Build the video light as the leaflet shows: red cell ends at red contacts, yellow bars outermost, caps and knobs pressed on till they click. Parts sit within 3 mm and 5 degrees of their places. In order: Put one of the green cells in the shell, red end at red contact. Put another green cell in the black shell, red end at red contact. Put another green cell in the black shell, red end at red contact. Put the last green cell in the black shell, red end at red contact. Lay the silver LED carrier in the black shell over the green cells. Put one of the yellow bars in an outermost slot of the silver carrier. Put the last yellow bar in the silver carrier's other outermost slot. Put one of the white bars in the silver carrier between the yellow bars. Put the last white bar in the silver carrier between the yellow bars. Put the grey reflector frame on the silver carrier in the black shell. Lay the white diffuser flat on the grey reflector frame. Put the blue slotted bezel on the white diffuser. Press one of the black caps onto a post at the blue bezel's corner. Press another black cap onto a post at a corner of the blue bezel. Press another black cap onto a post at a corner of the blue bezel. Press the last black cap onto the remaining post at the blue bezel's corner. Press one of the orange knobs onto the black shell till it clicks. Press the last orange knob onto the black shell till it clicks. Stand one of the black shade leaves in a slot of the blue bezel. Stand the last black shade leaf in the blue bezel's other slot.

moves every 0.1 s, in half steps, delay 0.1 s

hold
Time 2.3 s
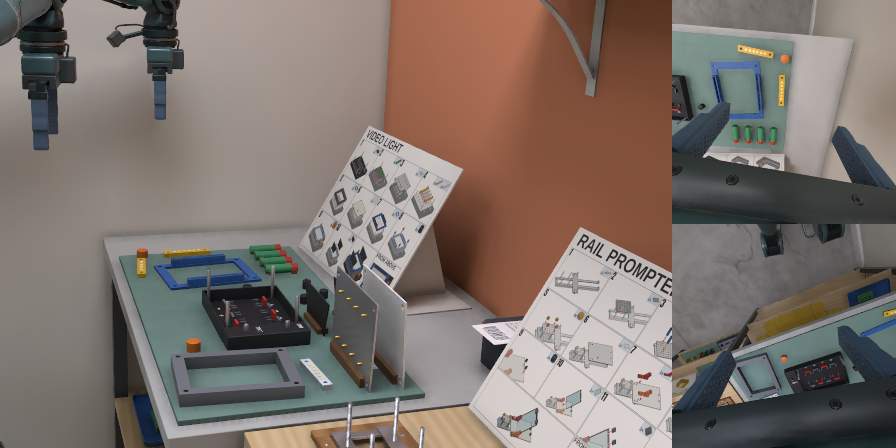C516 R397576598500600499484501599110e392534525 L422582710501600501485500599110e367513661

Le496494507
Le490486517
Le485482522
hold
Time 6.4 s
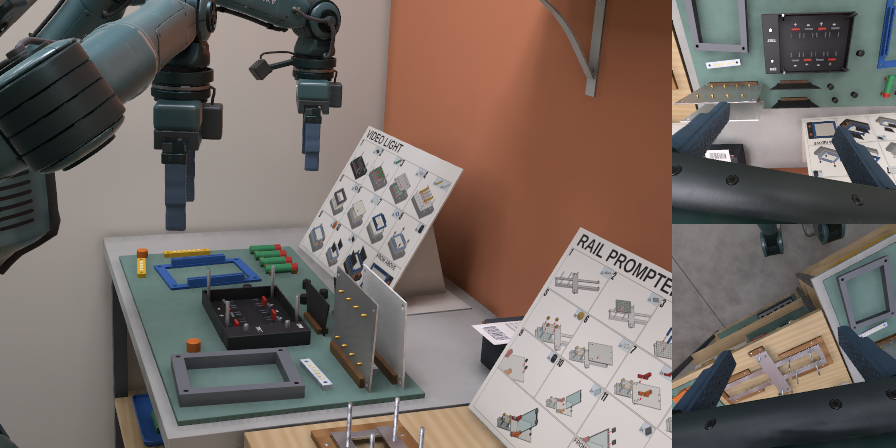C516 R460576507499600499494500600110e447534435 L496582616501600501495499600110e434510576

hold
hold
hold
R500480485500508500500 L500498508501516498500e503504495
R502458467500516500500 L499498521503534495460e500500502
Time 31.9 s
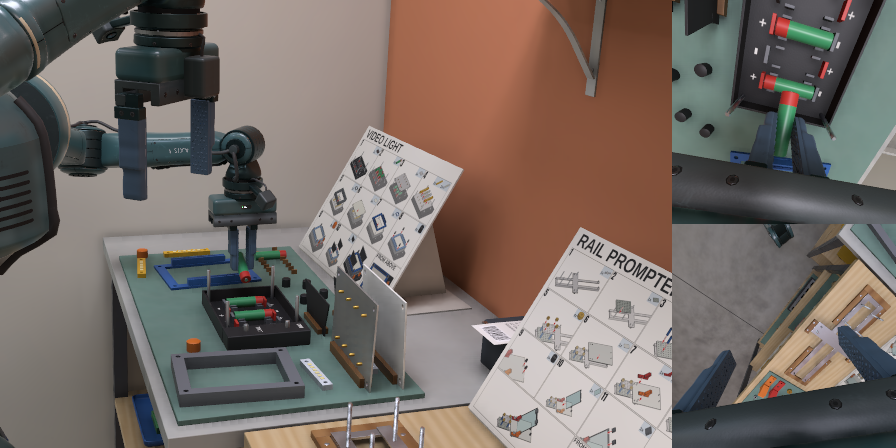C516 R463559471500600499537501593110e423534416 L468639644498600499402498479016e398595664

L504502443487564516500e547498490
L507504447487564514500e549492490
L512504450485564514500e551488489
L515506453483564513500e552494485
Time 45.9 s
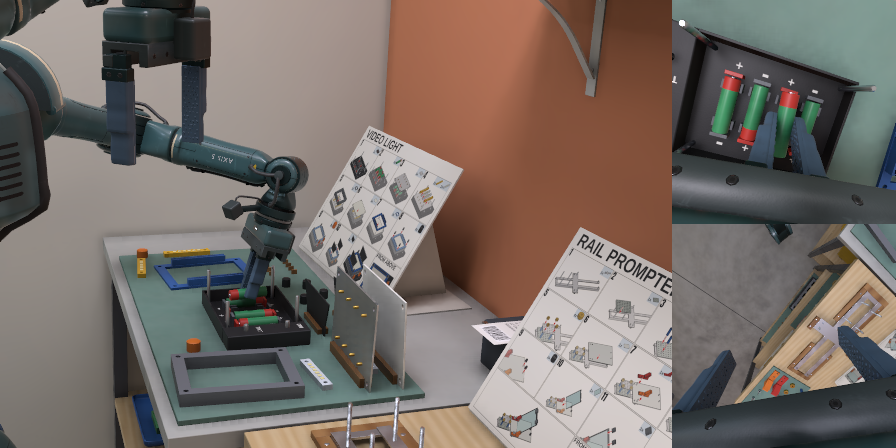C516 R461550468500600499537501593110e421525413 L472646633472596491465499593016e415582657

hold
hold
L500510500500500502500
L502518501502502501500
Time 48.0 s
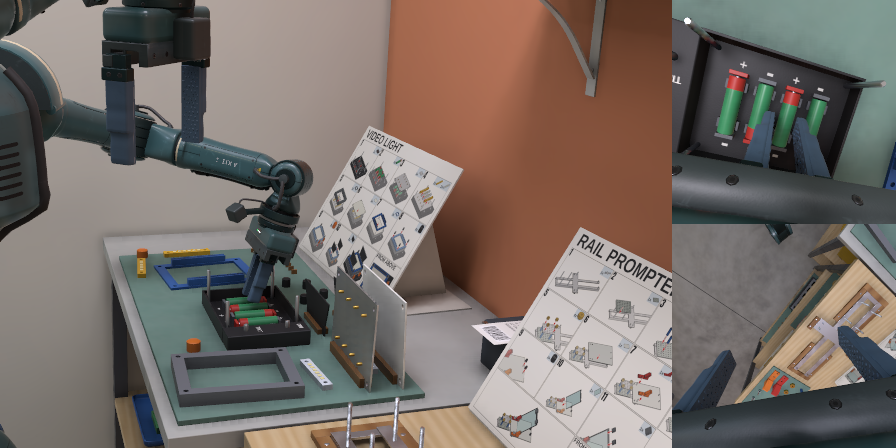C516 R461550468500600499537501593110e421525413 L474645632472596492461496592021e417582656

L553442433515450494500
L559444425515448494500
L561448423515446494500
L562452420513446493500
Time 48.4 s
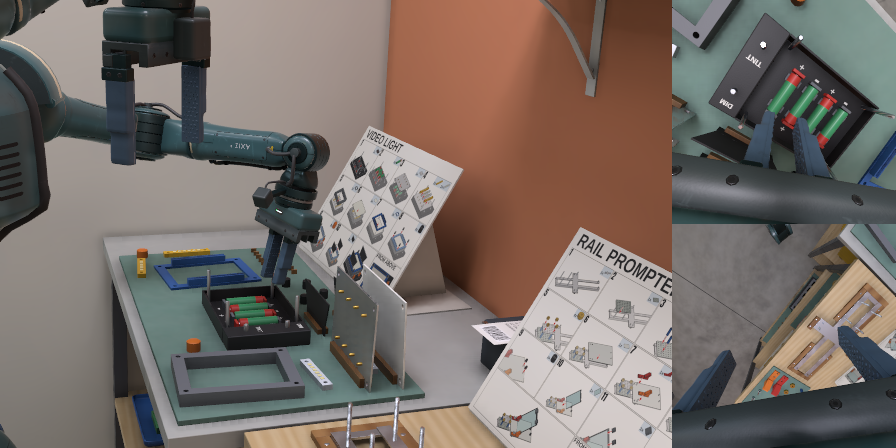C516 R461550468500600499537501593110e421525413 L484633619479598494432490573021e426581651

L564454420513448493500e565482448
L564456418511448493500e568472444
L564460420510446491500e561474441
L562464420510446491500
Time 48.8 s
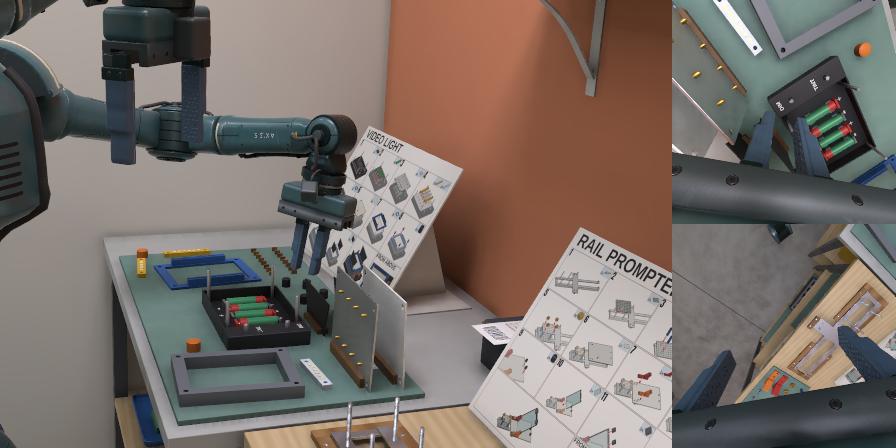C516 R461550468500600499537501593110e421525413 L497623602485599496409488541021e440578640

L563466422508446492500
L559470425508448490500
L555478432508448490500
L547486441506450490500
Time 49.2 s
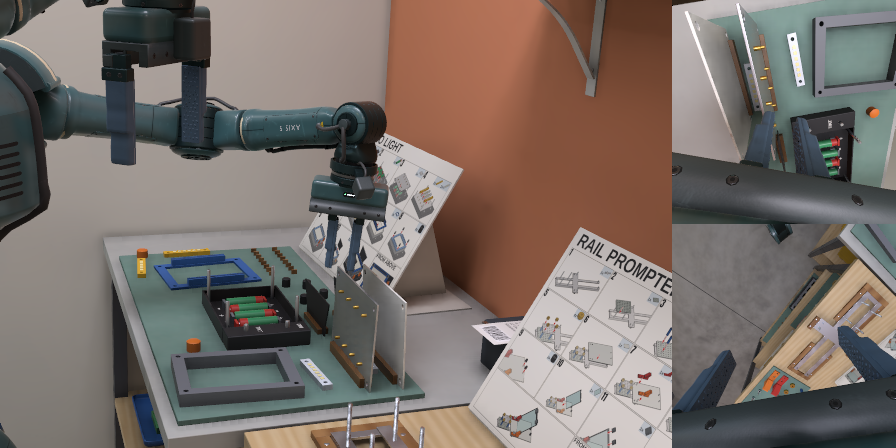C516 R461550468500600499537501593110e421525413 L510615586493600499400493502021e451574626

L536494456504458491500
L521502476502470493500
L510506489501482496500
hold
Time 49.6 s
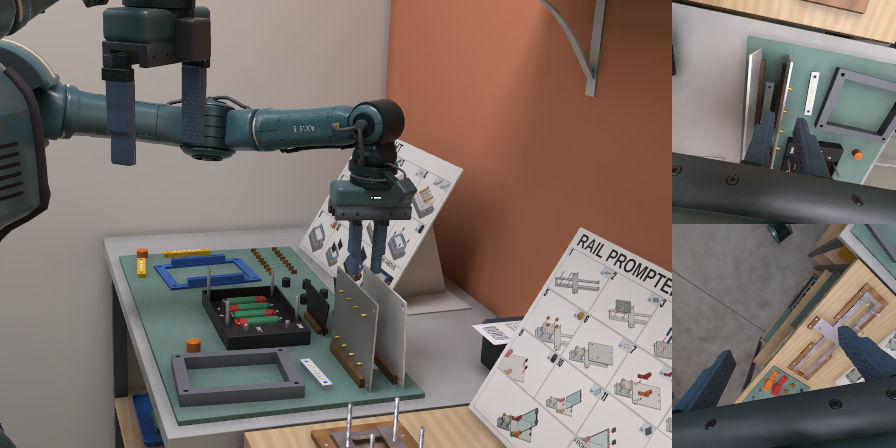C516 R461550468500600499537501593110e421525413 L518614576498600501404499471021e456572616

L500502500500498498500
L500500500
hold
L498510500
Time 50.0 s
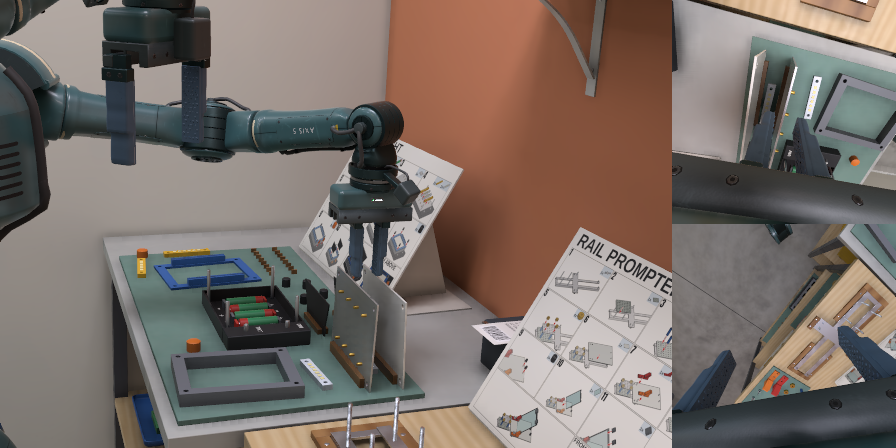C516 R461550468500600499537501593110e421525413 L518614576500600501405500469021e456573616

L492528500
L490540501498500499500
L494542501
L498538500
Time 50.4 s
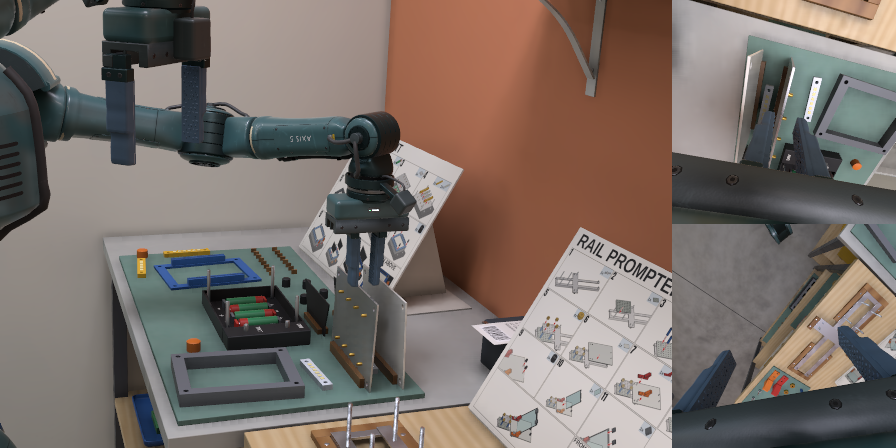C516 R461550468500600499537501593110e421525413 L517619576500600500405500469021e455575617

L498534500
L500524500
hold
hold
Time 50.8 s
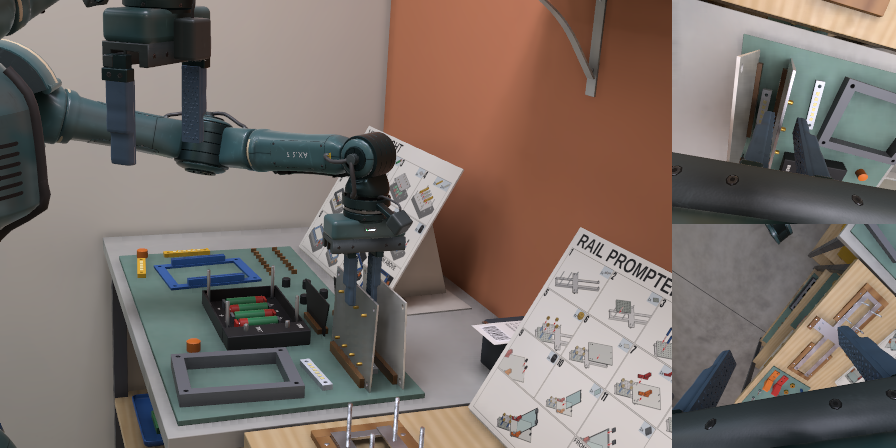C516 R461550468500600499537501593110e421525413 L517626576500600500405500469021e454578618

hold
L500500500500500500478
L500500500
hold
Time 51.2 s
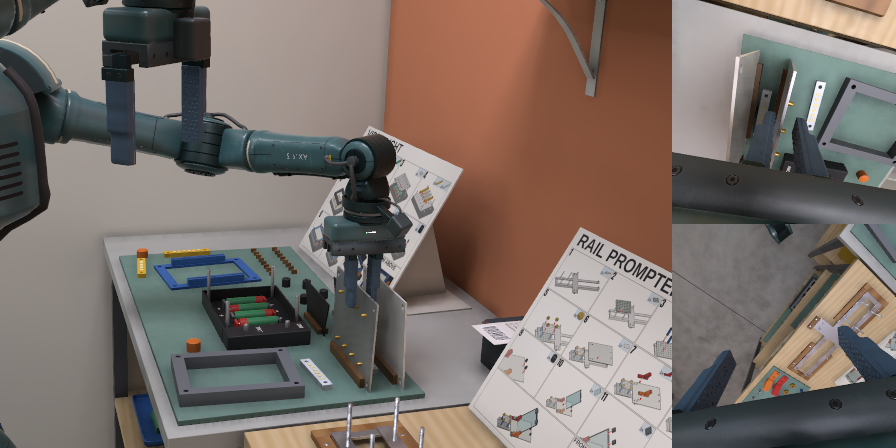C516 R461550468500600499537501593110e421525413 L517626576500600499405500469015e454579618

hold
hold
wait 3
L500482500
L498462499
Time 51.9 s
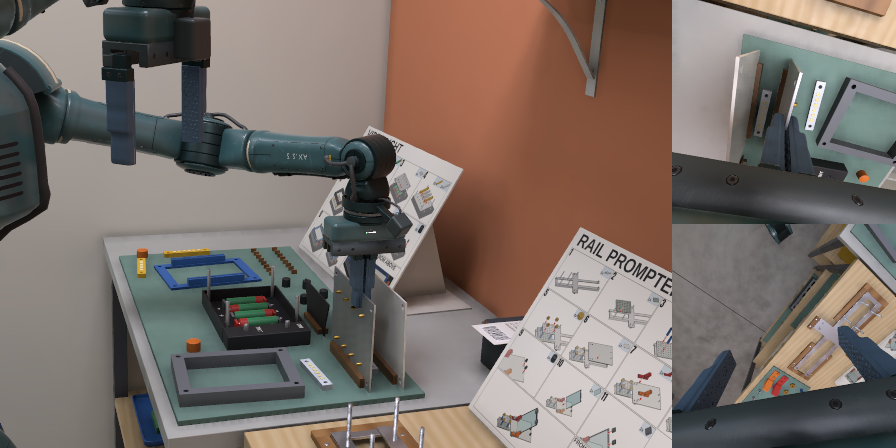C516 R461550468500600499537501593110e421525413 L517626576500600500405500469002e454578618

L481440499496498501500
L461432502490498502500
L444434514474496504500
L435442527459492508500
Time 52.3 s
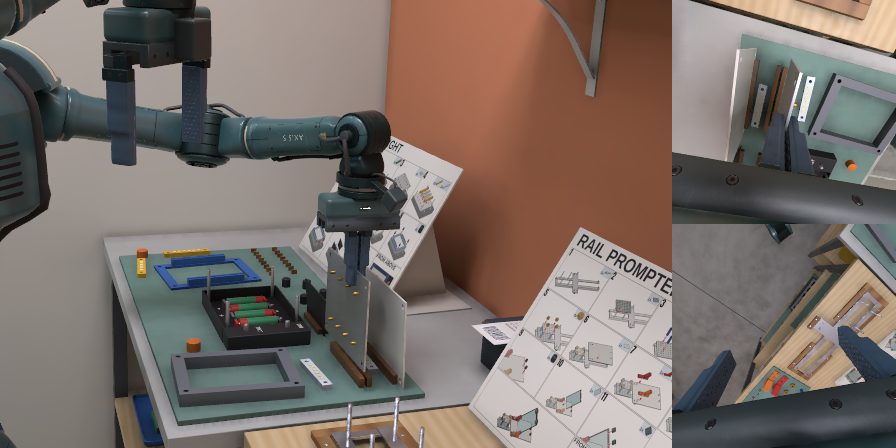C516 R461550468500600499537501593110e421525413 L513616576500600496405499468002e453575621

L431450538449490509500
L429452539444490508500
L427454537444490508500
L422456534445490510500e409530573
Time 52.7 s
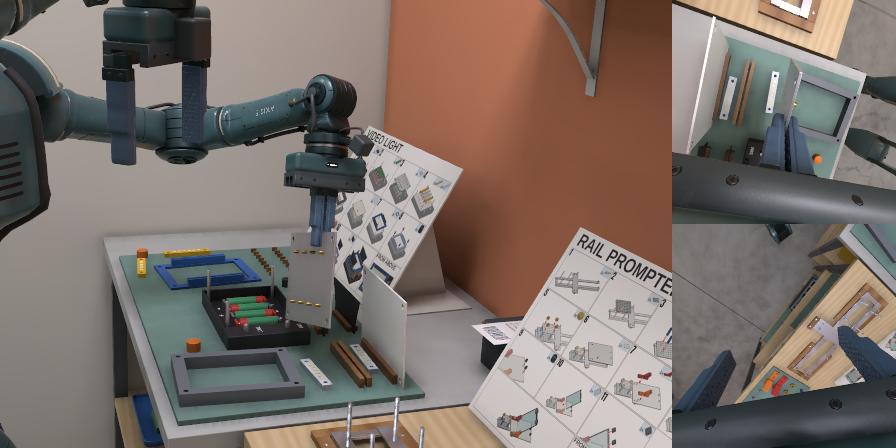C516 R461550468500600499537501593110e421525413 L497604583497591458408481465002e436580644

L421460530445492512500
L420462526446492514500
L423466523444490514500
L427474521444488516500
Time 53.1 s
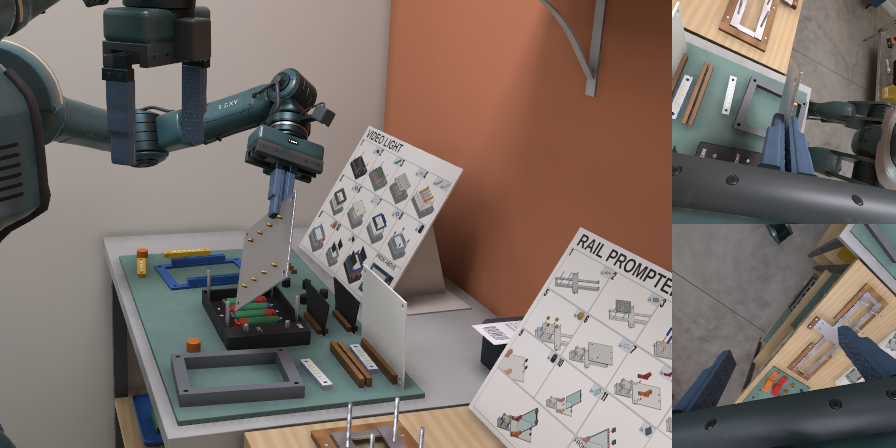C516 R461550468500600499537501593110e421525413 L483597588495571430412463470002e421584654

L439484520447486518500
L452492521449484517500
L465502523451480517500
L476512527451476519500
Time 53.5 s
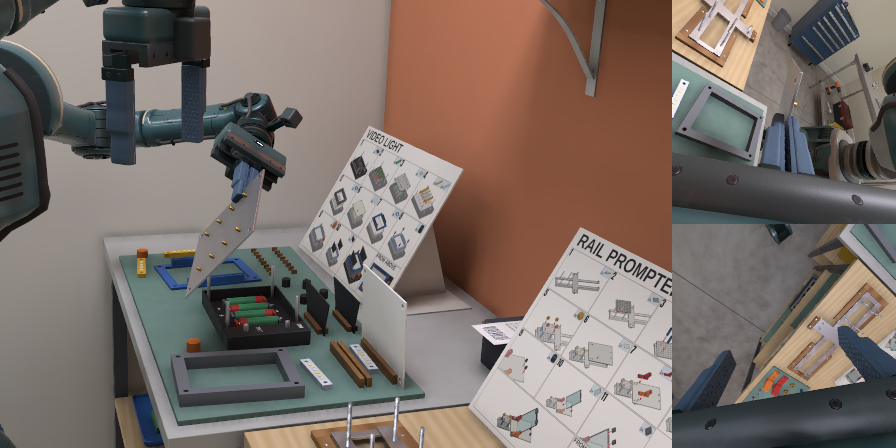C516 R461550468500600499537501593110e421525413 L470593592497538408420444479002e400583662

L485522529455470518500
L494530533459466517500
L499538537463462518500
L502544541467458517500
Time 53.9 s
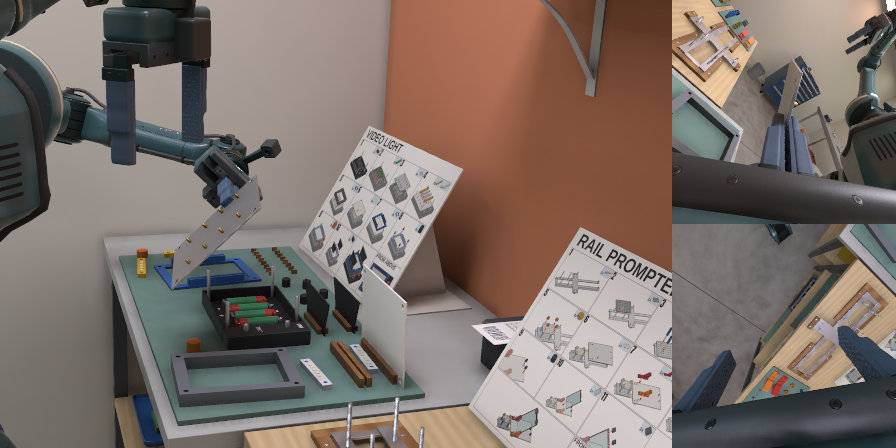C516 R461550468500600499537501593110e421525413 L467597599515507401431429484002e386577665

L504548540471456516500e474472504
L503550538473454515500e473488501
L503548538472452513500e468510496
L501542537474452513500e454532489
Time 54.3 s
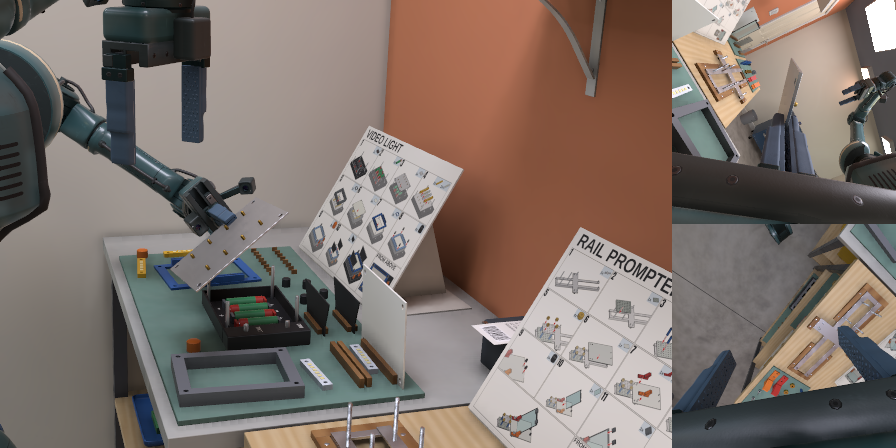C516 R461550468500600499537501593110e421525413 L467607607546490412445419481002e380573666

L501534535474452511500e440546482
L498528533474452511500e430552474
L500522533473450509500e425558465
L498520533473450509500
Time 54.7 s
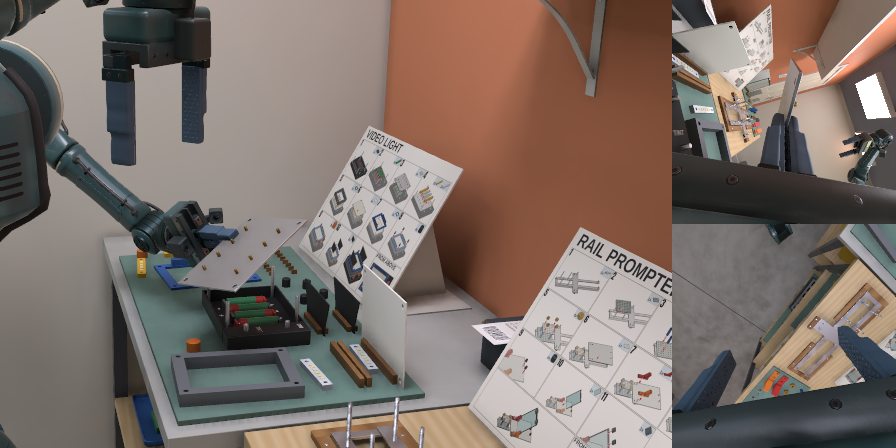C516 R461550468500600499537501593110e421525413 L468615615574480436459411480002e368581662

L496518534475450508500
L495518536476450510500
L491520537476452512500
L485524537477452514500
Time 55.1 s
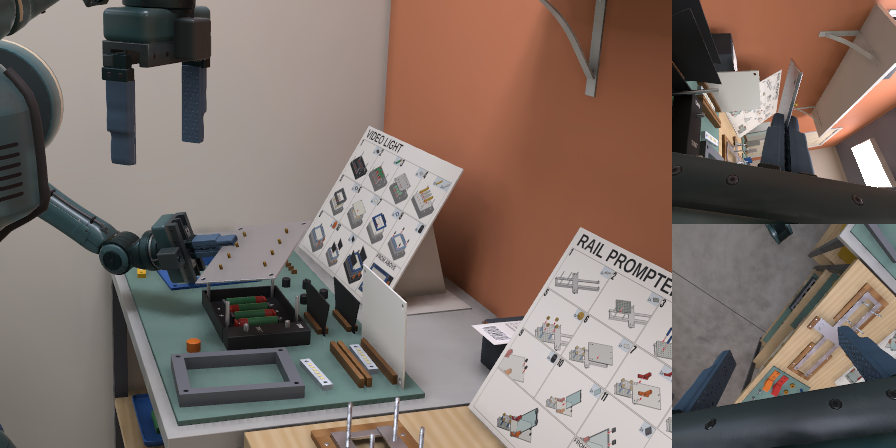C516 R461550468500600499537501593110e421525413 L467620623595479476475404485002e347598646

L480528536478452518500e431568381
L476532535480452519500e439570357
L471536532483456521500e454570336
L470540528483460523500e476564323
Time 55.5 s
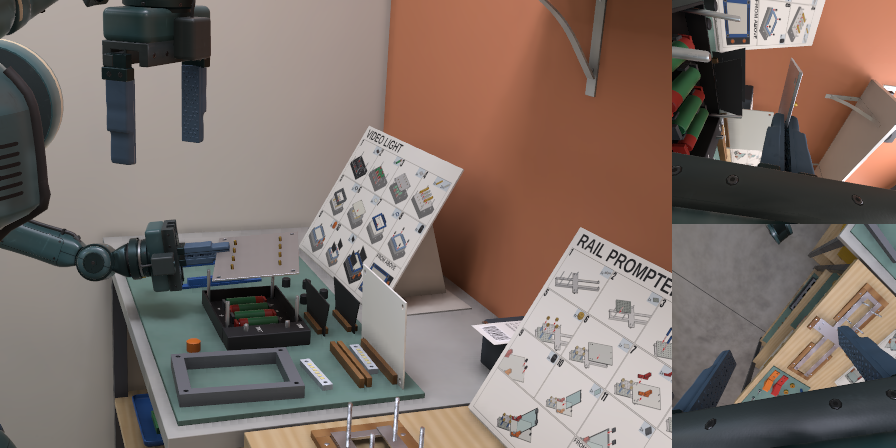C516 R461550468500600499537501593110e421525413 L463626630599490509490401493002e337609626

L480540519486472518500
L491536513492482510500
L498524507497490505500
hold
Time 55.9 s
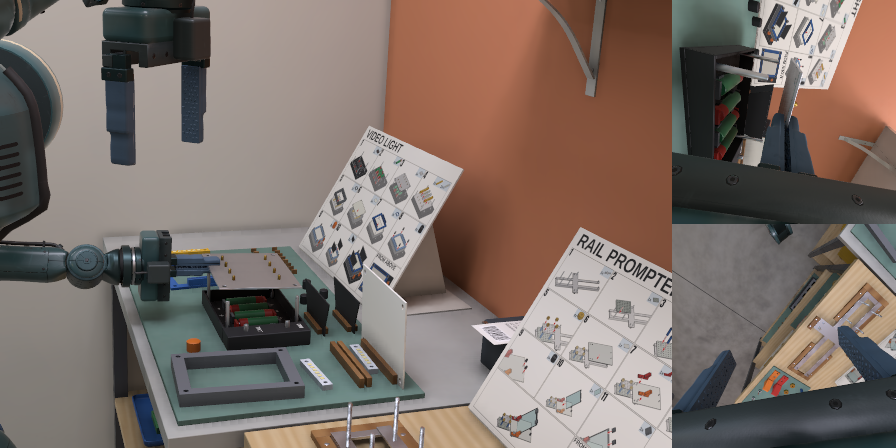C516 R461550468500600499537501593110e421525413 L459634634595505530505400501002e335619597

hold
L500498500
hold
L503506497500502498500
